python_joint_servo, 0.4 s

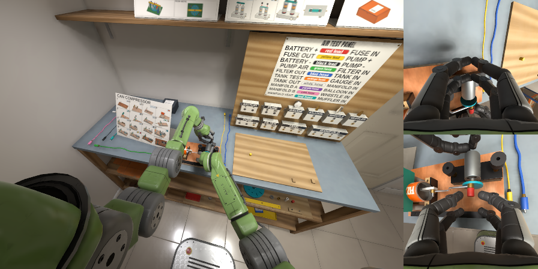R joints -36 -17 66 49 150 73 -71, 552 96 69, 55 22 -81, 3 -97 -24, 26, tips 19 -21 147, 18 21 146, -18 22 146, -18 -22 146. L joints 1 31 36 24 54 -98 119, 688 102 79, 17 -40 -90, -1 -91 41, 0, tips 18 7 146, 18 -6 146, -18 -7 144, -18 7 146. Torso joints 788. Base. Camera 112 19 773, 65 15 -74, 23 -97 0
right.servo_j([-0.624, -0.299, 1.144, 0.861, 2.620, 1.281, -1.233])
right.gripper.move(0.026)
right.move_thumb(0.019, -0.021, 0.147)
right.move_index(0.018, 0.021, 0.146)
right.move_middle(-0.018, 0.022, 0.146)
right.move_ring(-0.018, -0.022, 0.146)
left.servo_j([0.009, 0.544, 0.625, 0.423, 0.940, -1.703, 2.079])
left.gripper.move(0.000)
left.move_thumb(0.018, 0.007, 0.146)
left.move_index(0.018, -0.006, 0.146)
left.move_middle(-0.018, -0.007, 0.144)
left.move_ring(-0.018, 0.007, 0.146)
torso.move(0.788)
base.move(0.000, 0.000, 0.000)

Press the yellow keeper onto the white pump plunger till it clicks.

right.servo_j([-0.578, -0.406, 1.213, 0.965, 2.612, 1.386, -1.090])
right.move_thumb(0.018, -0.021, 0.147)
right.move_middle(-0.018, 0.021, 0.146)
right.move_ring(-0.018, -0.021, 0.146)
left.servo_j([0.016, 0.615, 0.574, 0.459, 0.975, -1.799, 1.622])
left.gripper.move(0.001)
left.move_thumb(0.018, 0.009, 0.146)
left.move_index(0.018, -0.008, 0.147)
left.move_middle(-0.018, -0.013, 0.146)
left.move_ring(-0.018, 0.009, 0.147)
